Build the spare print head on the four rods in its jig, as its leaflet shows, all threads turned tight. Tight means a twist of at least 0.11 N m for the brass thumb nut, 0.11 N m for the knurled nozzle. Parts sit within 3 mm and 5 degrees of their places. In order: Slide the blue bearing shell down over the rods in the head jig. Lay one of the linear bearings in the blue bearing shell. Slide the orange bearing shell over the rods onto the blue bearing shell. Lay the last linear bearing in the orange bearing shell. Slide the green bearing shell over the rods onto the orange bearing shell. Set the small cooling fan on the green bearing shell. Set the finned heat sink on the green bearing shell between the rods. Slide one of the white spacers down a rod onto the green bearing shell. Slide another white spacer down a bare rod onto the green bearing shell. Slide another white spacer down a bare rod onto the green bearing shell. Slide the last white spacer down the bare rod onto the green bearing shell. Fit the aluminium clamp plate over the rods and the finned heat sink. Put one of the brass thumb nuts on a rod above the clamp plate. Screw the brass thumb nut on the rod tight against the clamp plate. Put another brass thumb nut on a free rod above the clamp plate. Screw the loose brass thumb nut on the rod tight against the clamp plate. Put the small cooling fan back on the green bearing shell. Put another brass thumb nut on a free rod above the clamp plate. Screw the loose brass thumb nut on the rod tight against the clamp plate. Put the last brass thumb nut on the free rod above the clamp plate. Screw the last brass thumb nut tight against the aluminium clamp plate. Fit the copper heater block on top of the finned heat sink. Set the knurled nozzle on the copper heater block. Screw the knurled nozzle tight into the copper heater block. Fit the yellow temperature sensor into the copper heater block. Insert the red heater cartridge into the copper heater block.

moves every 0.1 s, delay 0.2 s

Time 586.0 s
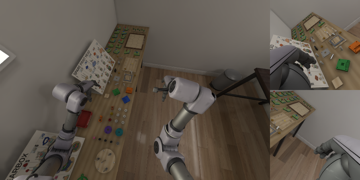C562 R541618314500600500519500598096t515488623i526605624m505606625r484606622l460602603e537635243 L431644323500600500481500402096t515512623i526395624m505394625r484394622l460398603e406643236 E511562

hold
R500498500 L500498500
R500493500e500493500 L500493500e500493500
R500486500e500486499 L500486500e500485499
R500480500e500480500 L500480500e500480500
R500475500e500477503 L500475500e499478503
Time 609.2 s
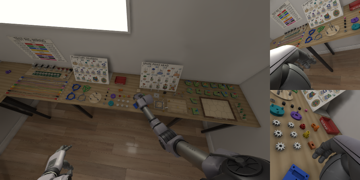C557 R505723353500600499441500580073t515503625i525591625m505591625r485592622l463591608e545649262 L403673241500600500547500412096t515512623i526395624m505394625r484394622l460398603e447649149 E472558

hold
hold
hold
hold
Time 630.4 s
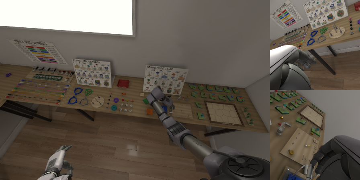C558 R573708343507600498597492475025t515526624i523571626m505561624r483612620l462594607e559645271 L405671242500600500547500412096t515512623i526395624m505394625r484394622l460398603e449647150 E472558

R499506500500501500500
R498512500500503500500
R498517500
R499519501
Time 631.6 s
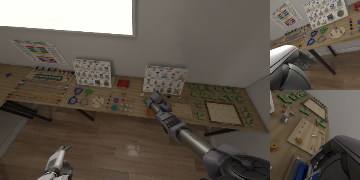C558 R572726343507600498596492472025t515526624i523571626m505561624r483617618l462596606e552639281 L405671242500600500547500412096t515512623i526395624m505394625r484394622l460398603e449647150 E472558

hold
hold
hold
R501502499500498500500
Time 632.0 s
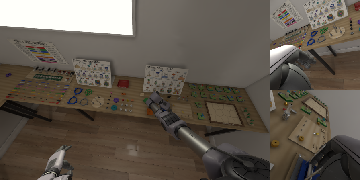C558 R572728343507600498596492472025t515526624i523571626m505561624r483617618l462596606e550636284 L405671242500600500547500412096t515512623i526395624m505394625r484394622l460398603e449647150 E472558

R501503499500496499500
hold
R500501501501498500500
R500500501
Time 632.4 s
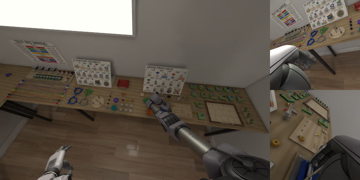C558 R573729343508600498597491476025t515526624i523571626m505561624r483617618l462596606e550637283 L405671242500600500547500412096t515512623i526395624m505394625r484394622l460398603e449647150 E472558

R500500499500500500500
hold
hold
Rt499491500i500505500r499507496l499504498
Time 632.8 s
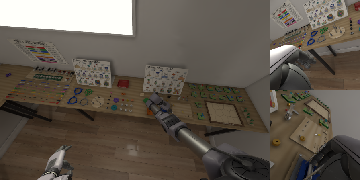C558 R573729343508600499597492476025t515526624i523571626m505561624r483617618l462596606e550638282 L405671242500600500547500412096t515512623i526395624m505394625r484394622l460398603e449647150 E472558

Rt498488500
R500500501t498487500r499507496l499504498
Ri500503500r499507496l499504498
Rt500499500i500501500r499507496
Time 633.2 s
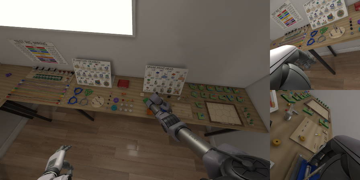C558 R573729343508600498597492476035t514518624i523574626m505561624r482623615l461599605e550638282 L405671242500600500547500412096t515512623i526395624m505394625r484394622l460398603e449647150 E472558

Rt500502500i500499500r499507495
Rr499507495
Rt500502500r499506495
Rr499506494
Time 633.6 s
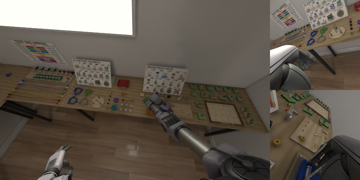C558 R573729343508600499597492476039t514515624i523575626m505561624r481632609l460602603e550638282 L405671242500600500547500412096t515512623i526395624m505394625r484394622l460398603e449647150 E472558

Rr499506494
Rr499506494
Rr500504496
Rr500503497
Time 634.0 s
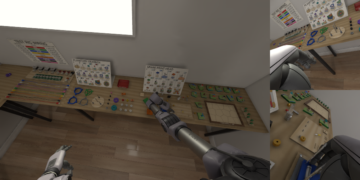C558 R573729343508600499597492476037t514516624i523575626m505561624r480641602l460602603e550638282 L405671242500600500547500412096t515512623i526395624m505394625r484394622l460398603e449647150 E472558

R500498500
R500494500
R500487500
R500481499
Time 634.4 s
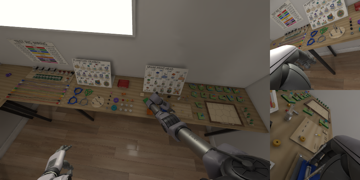C558 R573728343508600499597492476037t514516624i523575626m505561624r480645598l460602603e550638282 L405671242500600500547500412096t515512623i526395624m505394625r484394622l460398603e449647150 E472558

R500475499
R501471500
R501466500
R500464500
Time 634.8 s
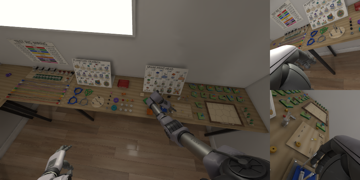C558 R572719343508600499597492476037t514516624i523575626m505561624r480645598l460602603e555643275 L405671242500600500547500412096t515512623i526395624m505394625r484394622l460398603e449647150 E472558

R500476500
R500492500
hold
hold
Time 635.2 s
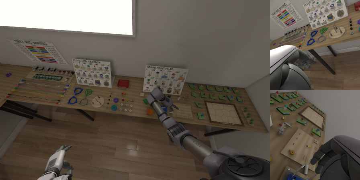C558 R573707343508600499597492476037t514516624i523575626m505561624r480645598l460602603e559645271 L405671242500600500547500412096t515512623i526395624m505394625r484394622l460398603e449647150 E472558

Rt501499500i500501499m500502500r501492508
Rt501498500m500507501r502481516
Rt501496500i500502500m500511501r503476518
Rt500493500i500505500m500514501r502479512
Rt500490500i501507500m500514500r501487507
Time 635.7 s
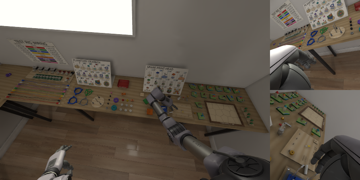C558 R573708343508600498597492476039t514515624i523575625m505564624r481635607l460602603e559645271 L405671242500600500547500412096t515512623i526395624m505394625r484394622l460398603e449647150 E472558

Rt500489500i501509500m500512500r501489504
Rt500489500i501510500m500513500r501492503
Rt500490500i501511500m500512500r501494502
Rt500490500i501511500m500512500
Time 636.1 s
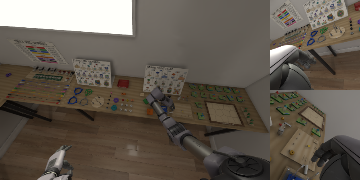C558 R573708343508600499597492476062t515505624i524583625m505582625r483613620l460602603e559645271 L405671242500600500547500412096t515512623i526395624m505394625r484394622l460398603e449647150 E472558

Rt501491499i501510500m500511500
Rt501493499i501510500m500511500
Rt500501500i500505500m500499500r500499500l500499500
R496494499500494501500t500507501i499494500r500495500l501497502
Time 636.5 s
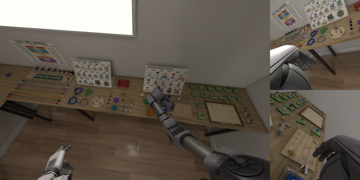C558 R573708343508600499597492476091t515491624i525598625m505597625r484607622l460602603e559645271 L405671242500600500547500412096t515512623i526395624m505394625r484394622l460398603e449647150 E472558

R490486498500485501500t500512501i499490500m500491500r501492500l501495503
R483487495500476501500t500511501i499491500m500495500r501491500l501493503
R479494493500470501500t500507500i500498500m500496500r501490500l502493503
R478501492500466502500t500497499i500499500m500499500r500496500l501497501
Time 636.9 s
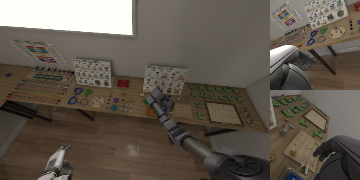C558 R571705342507600499599493486085t515495624i525595626m505596625r484601622l461599605e560647267 L405671242500600500547500412096t515512623i526395624m505394625r484394622l460398603e449647150 E472558

R477505493500465502500t500505500i499492500m500495500r500496500l500499500
R477508494499465501500t500498499i500499500m500499500r500499500
R478510494499466501500t500500499i500501500r500498500
R478512494499466502500i500502500m500501500
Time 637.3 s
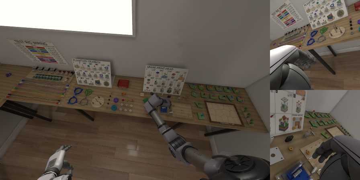C558 R561704340505600502594495534075t515501625i524590626m505591625r485593622l463589609e560652252 L405671242500600500547500412096t515512623i526395624m505394625r484394622l460398603e449647150 E472558

R478514494499466502500t500499500i500502500m500501500r500500499l499504499
R476516494499466502500t500501500i500501500
R477518494499466502500
R479521494499468502500
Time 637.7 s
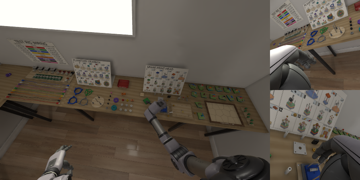C558 R551709337503600502565497576075t515501624i525591626m505591625r485591622l463588609e561654240 L405671242500600500547500412096t515512623i526395624m505394625r484394622l460398603e449647150 E472558

R482523495499472501500r500500501
R486523496499479501500
R491521498499487501500r500499500
R496514499500494501500
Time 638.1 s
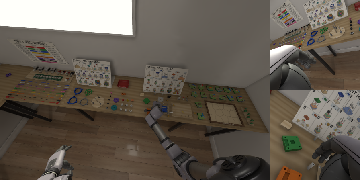C558 R542717335501600501524499597074t515502625i525591626m505592625r485592621l463590609e563654235 L405671242500600500547500412096t515512623i526395624m505394625r484394622l460398603e449647150 E472558

R499506500
hold
hold
R494520501
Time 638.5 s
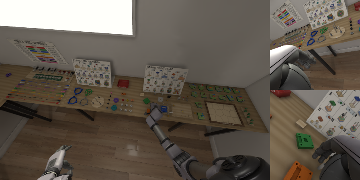C558 R540723334500600500512500599074t515502625i525591626m505592625r485591621l463590609e563654235 L405671242500600500547500412096t515512623i526395624m505394625r484394622l460398603e449647150 E472558

R489537501
R490529500
R497510500
hold
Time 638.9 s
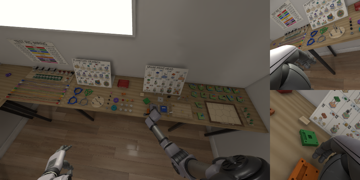C558 R537731334500600500512500599074t515502625i525592626m505592625r485591621l463591609e560654238 L405671242500600500547500412096t515512623i526395624m505394625r484394622l460398603e449647150 E472558

hold
Rt500501500i500499500m500498500r500498500l500498501
Rt500505500i500496500m500495500r501494500l501495501
Rt500508500i499493500m500492500r501491500l502492501
Rt500510500i499490500m500490500r501490500l502491500
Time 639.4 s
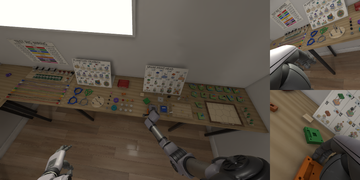C558 R537734334500600500512500599074t515502625i525591626m505591625r485591621l463590609e560654239 L405671242500600500547500412096t515512623i526395624m505394625r484394622l460398603e449647150 E472558

Rt500509500i499490500m500495500r500495500l501497500
Rt500503500i500496500m500495500r500496500l501497500
Ri500500499m500499500r500499500l501497500
Rt500509499i500497499m500498499
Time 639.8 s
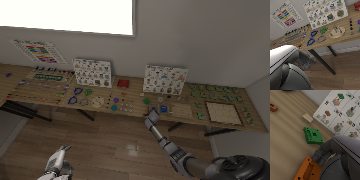C558 R537734334500600500512500599056t515511625i524582626m505582625r486581621l465580610e560654239 L405671242500600500547500412096t515512623i526395624m505394625r484394622l460398603e449647150 E472558

Rt501516498i500493499m500497499r500499500
Rt501517498i499492500m500496499r500498500
Rt501518497i499490499m500493499l500499500
Rt501517498i499489499r500497500l501498500
hold
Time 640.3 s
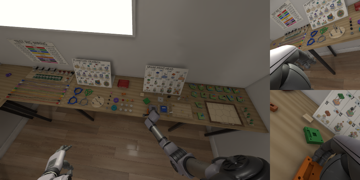C558 R537734334500600500512500599053t515513624i524581625m505581625r486581622l466577610e560654239 L405671242500600500547500412096t515512623i526395624m505394625r484394622l460398603e449647150 E472558

hold
R505485501
R511469502
R522460504
R531459506
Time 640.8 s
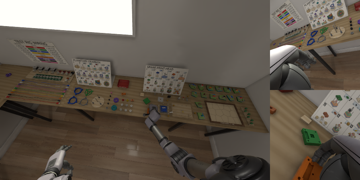C558 R538729335500600501512499599053t515513624i524581625m505580625r486580622l466575610e561654238 L405671242500600500547500412096t515512623i526395624m505394625r484394622l460398603e449647150 E472558

R537458508
R538460508500499500500
R541463508
R543470508499499500500
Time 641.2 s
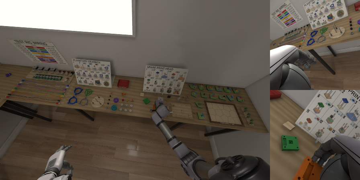C558 R552712337500600501512499599053t515512624i524581625m505580625r486580622l466575610e573653236 L405671242500600500547500412096t515512623i526395624m505394625r484394622l460398603e449647150 E472558

R540484508
R533501507500499499500
R520513504
R508517501
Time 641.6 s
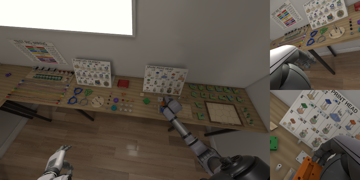C558 R567704337500600500511500599053t515512624i524581625m505580625r486580622l466575610e592651235 L402673239500600500547500412096t515512623i526395624m505394625r484394622l460398603e446649147 E472558

R500511500
hold
hold
R501501500
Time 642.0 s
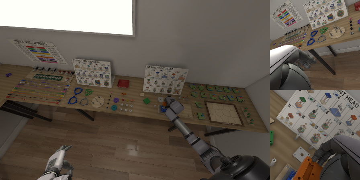C558 R572707341500600500510500600053t515512624i524581625m505580625r486580622l466575610e597647240 L405671242500600500547500412096t515512623i526395624m505394625r484394622l460398603e449647150 E472558

R502503500501498501500
R503504501501496501500
R502504501501497501500
R500505501
R500506500
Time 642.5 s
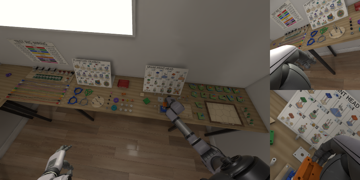C558 R573708341500600501508499600053t515512624i524581625m505580625r486580622l466575610e598646240 L405671242500600500547500412096t515512623i526395624m505394625r484394622l460398603e449647150 E472558

R500506500
R500505500
R500505500
R500505500
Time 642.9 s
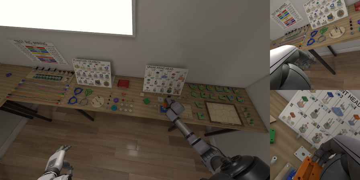C558 R573710342499600502506498600053t515512624i524581625m505580625r486580622l466575610e598647240 L405671242500600500547500412096t515512623i526395624m505394625r484394622l460398603e449647150 E472558

R500505500
R500504500
hold
hold
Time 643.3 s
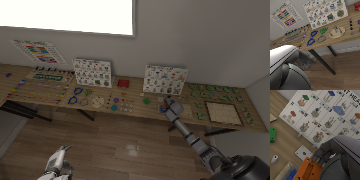C558 R573712342499600502506498600053t515513624i524580625m505580625r486580622l466575610e596647240 L405671242500600500547500412096t515512623i526395624m505394625r484394622l460398603e449647150 E472558

hold
R500504499
R500509499
R500517500
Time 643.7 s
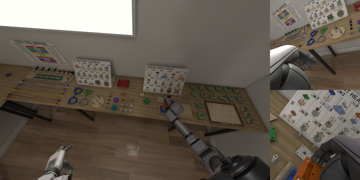C558 R573713342499600502506498600053t515512624i524580625m505580625r486580622l466575610e596647240 L405671242500600500547500412096t515512623i526395624m505394625r484394622l460398603e449647150 E472558

R500523501
R500525500
R500524500
R500519500
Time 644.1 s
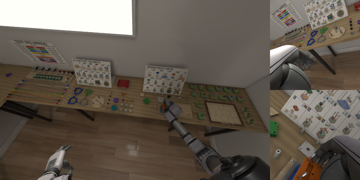C558 R573721342499600502506499600053t515512624i524580625m505580625r486580622l466575610e593648241 L405671242500600500547500412096t515512623i526395624m505394625r484394622l460398603e449647150 E472558

R500511500
R500506500
hold
R500502500
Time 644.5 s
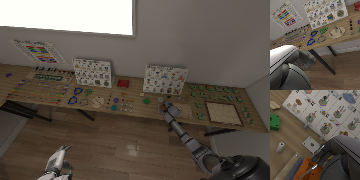C558 R573728342499600502506498600053t515512624i524580625m505580625r486580622l466575610e589650242 L405671242500600500547500412096t515512623i526395624m505394625r484394622l460398603e449647150 E472558

Ri500491499r500497499
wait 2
R500501499t500509499i500496500m500497500r500499500
R500500499t500499500i500499500m500499500r500500501
R500499499i500501500m500501500r500501500l500501500
R500497500
R500492500t501500500i500501500m500501500r500501500l500502500
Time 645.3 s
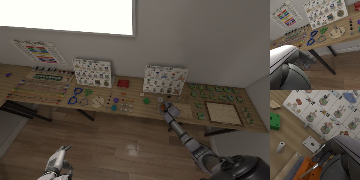C558 R573728342499600502506498600055t515510624i524581625m505581625r486580622l466575610e588650242 L405671242500600500547500412096t515512623i526395624m505394625r484394622l460398603e449647150 E472558

R500486500t500499500i500501500m500501500r500502500l500502500
R500479500t500495500i500505500m500505500r500505500l499505500
R500474500m500505500r499506500l498508500
R500473500t500497500m500504500l498509500
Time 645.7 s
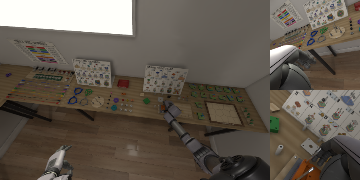C558 R573724341499600502506498600058t516509624i524582625m505582625r486582622l466577610e590649242 L405671242500600500547500412096t515512623i526395624m505394625r484394622l460398603e449647150 E472558

R500476500
R500476500i500501500
R500475500t500501500
R500484500
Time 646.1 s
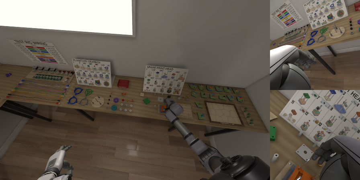C558 R573713342499600502506498600066t515506624i524587625m505587625r486587622l463588610e596647240 L405671242500600500547500412096t515512623i526395624m505394625r484394622l460398603e449647150 E472558

hold
hold
R500500500
R501499499500498500500t500502500i500498500m500498500r500498500l500499500
